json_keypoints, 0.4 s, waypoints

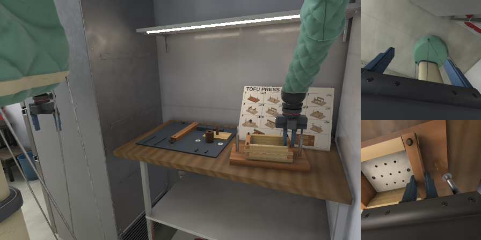R 525 -811 882, 0 0 -100, -5 -100 0, 17. L 366 228 965, 0 0 -100, 0 -100 0, 110. Base. Camera -425 -631 1265, 92 27 -28, 26 -96 -5
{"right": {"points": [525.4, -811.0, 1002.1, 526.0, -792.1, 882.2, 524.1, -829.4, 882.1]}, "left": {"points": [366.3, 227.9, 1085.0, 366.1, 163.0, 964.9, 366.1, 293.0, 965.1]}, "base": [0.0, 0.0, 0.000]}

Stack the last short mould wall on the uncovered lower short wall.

{"right": {"points": [524.4, -810.9, 1000.1, 525.3, -784.5, 880.2, 522.7, -836.7, 880.1]}, "left": {"points": [366.4, 228.0, 1085.0, 366.2, 163.0, 965.0, 366.2, 293.0, 965.0]}}
